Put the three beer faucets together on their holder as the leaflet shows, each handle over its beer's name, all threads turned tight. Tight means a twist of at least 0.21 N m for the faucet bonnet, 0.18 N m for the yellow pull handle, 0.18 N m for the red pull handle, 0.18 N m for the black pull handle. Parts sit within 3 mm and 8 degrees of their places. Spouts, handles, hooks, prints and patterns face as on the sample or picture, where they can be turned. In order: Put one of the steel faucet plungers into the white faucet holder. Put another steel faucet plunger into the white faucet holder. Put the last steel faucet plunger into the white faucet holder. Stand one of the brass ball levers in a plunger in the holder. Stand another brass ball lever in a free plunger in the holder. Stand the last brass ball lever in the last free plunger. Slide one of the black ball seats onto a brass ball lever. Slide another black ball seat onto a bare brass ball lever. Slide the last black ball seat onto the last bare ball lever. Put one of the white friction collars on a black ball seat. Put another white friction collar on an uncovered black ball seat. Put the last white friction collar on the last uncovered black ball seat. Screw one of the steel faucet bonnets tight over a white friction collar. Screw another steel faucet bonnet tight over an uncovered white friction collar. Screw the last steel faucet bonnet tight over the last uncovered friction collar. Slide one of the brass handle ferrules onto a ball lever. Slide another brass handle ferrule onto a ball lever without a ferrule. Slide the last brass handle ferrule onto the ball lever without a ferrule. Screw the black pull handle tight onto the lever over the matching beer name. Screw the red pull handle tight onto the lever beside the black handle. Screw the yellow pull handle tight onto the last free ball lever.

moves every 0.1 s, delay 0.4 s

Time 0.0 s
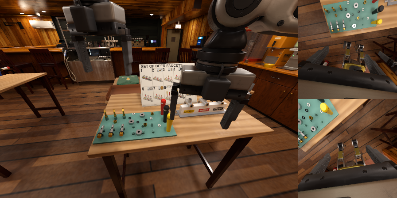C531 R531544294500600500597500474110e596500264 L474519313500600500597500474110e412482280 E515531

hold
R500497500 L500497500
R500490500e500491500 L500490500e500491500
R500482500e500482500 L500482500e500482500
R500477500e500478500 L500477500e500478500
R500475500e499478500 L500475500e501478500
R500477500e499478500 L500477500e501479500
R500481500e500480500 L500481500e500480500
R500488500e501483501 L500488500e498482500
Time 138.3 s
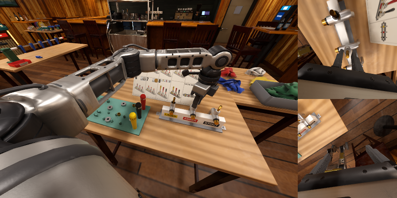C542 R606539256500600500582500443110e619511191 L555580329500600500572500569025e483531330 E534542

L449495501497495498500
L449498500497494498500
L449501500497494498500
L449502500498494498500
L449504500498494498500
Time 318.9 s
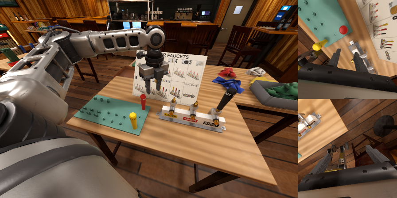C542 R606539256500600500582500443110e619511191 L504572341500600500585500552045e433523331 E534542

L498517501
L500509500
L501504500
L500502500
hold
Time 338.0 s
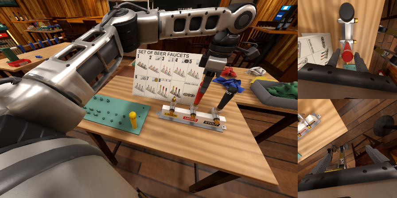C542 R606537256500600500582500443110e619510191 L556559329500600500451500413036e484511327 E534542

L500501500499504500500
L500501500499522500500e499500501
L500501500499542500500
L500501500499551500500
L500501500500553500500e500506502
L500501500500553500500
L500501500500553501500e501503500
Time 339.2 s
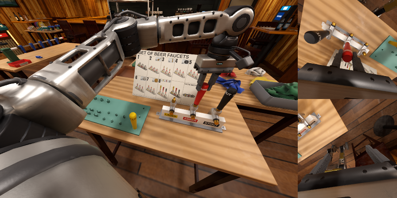C542 R606539256500600500582500443110e619511191 L556560329500600500400500508030e484514328 E534542

L500501500500549500500e502501500
L501501500501531501500
hold
L500501500500502500500
hold
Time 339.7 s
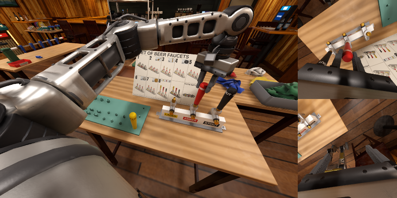C542 R606538256500600500582500443110e619511191 L555560330500600500453501588030e484516328 E534542

L501501500
hold
L501501500501499500510
hold
L500501500500500500500
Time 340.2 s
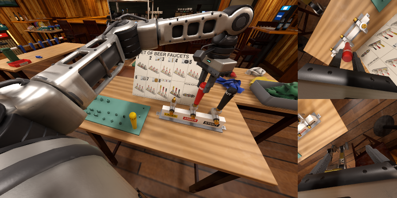C542 R606538256500600500582500443110e619511191 L555560329500600500479500598030e484516328 E534542

hold
L500499500500496500500
L500499500500477500500
L500500500500457500500
L500500500500448500500e501495499
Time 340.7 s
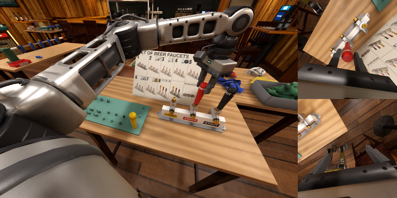C542 R606538256500600500582500443110e619511191 L556560329500600500479500598040e484516328 E534542

L500500500500446500500
L500499500500446500500
L500500500500446500500
L500500501500446500500e500495499
L500500500500446500500
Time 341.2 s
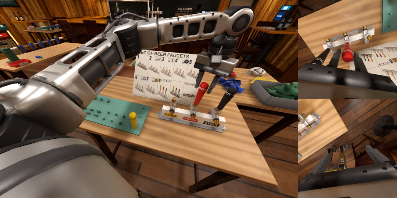C542 R606538256500600500582500443110e619511191 L556560329500600500425500566040e484515328 E534542

L500500500500446500500
L500500500500446500500e500493498
L500500500500446500500
L500499500500446500500
L500500500500446500500
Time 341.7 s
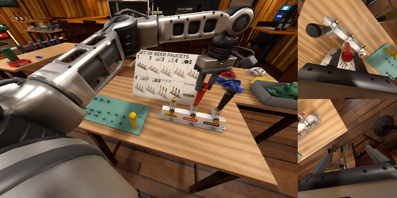C542 R606538256500600500582500443110e619511191 L556560329500600500405500470040e484514328 E534542

L500500500500446500500e499495499
L500500500500446500500
L500500500500446500500e499491497
L500500500500446500500
L500499500500446499500
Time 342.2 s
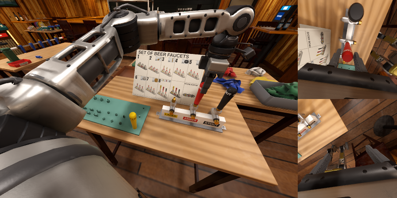C542 R606538256500600500582500443110e619511191 L556560330500600500477500403040e484511327 E534542

L500500500500446499500
L500500500500446500500e500492497
L500500500500446500500
L500500500500446500500
L500500500500446500500e501493497
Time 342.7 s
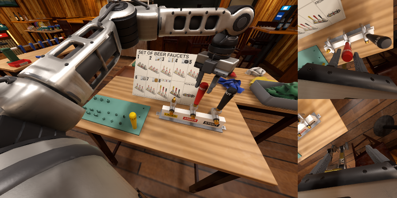C542 R606538256500600500582500443110e619511191 L556560329500600500571500430040e483508326 E534542

L501500500500446500500
L500499500500447500500
L500500500500447500500e500491495
L500500500500446499500
L500499500500449500500
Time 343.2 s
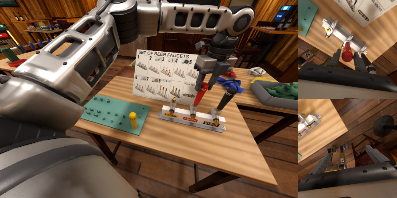C542 R606538256500600500582500443110e619511191 L556560330500600500597500524040e484504324 E534542

L500500500500469500500
L500500500500489500500
hold
L500500500500500500460
hold
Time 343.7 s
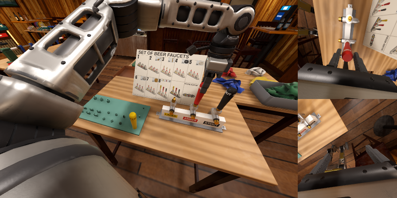C542 R606538256500600500582500443110e619511191 L556560330500600500536500593040e484500323 E534542

hold
hold
L500500500500504500500
L500500500500523500500e500501501
L500500500500543500500
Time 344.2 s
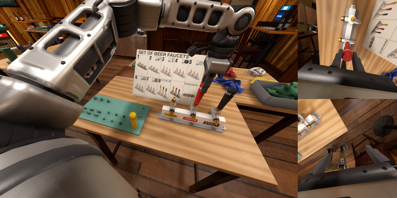C542 R606538256500600500582500443110e619511191 L556560330500600500532500595029e484500322 E534542

L500500500500553500500
L500500500500554500500e499508504
L500500500500554500500
L500500500500554500500e500506503
L500500500500554500500
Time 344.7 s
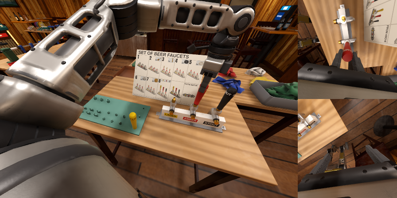C542 R606538256500600500582500443110e619511191 L556560329500600500570500572029e484501323 E534542

L500501500500554500500
L500501500500554500500e501506502
L500501500500554500500
L500501500500554500500
L500501500500555500500e501505502
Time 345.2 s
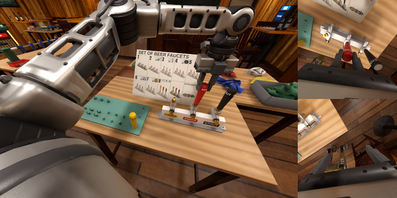C542 R606538256500600500582500443110e619511191 L556560329500600500597500478029e483505325 E534542

L501501500500555500500
L501501500500554500500
L501501500500554500500e500505501
L501501500500554500500
L501501500500554500500
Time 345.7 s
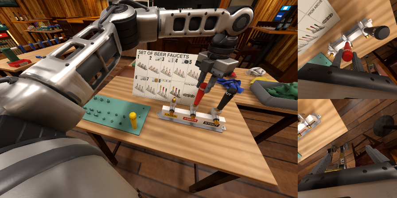C542 R606538256500600500582500443110e619511191 L556560329500600500531500405029e483509326 E534542

L500501500500554500500e500504501
L500501500500554500500
L501501500500554500500
L501500500500555500500e499505501
L500500500500555499500
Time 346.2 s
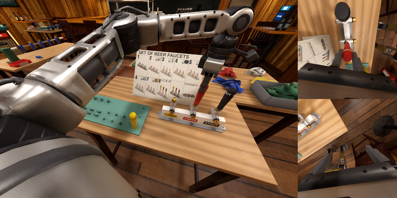C542 R606538256500600500582500443110e619511191 L556560330500600500435499424029e484512327 E534542

L500500500500554499500e499502501
L501500500500554500500
L501500500500554500500
L500500500500554499500e500502501
L500500500500554500500
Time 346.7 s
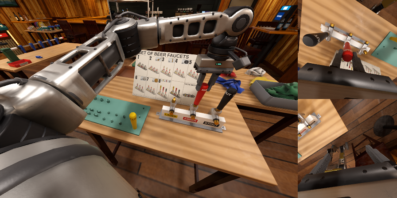C542 R606539256500600500582500443110e619511191 L555560330500600500401500517029e484515328 E534542

L500500500500551500500
L500500500500532500500
hold
hold
L500500500500500500500
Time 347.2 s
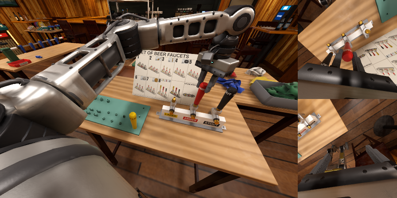C542 R606538256500600500582500443110e619511191 L556560330500600500462500593029e484516328 E534542

L500500500500500500510
hold
hold
hold
L500500500500496500500
L500500500500477500500e498497500
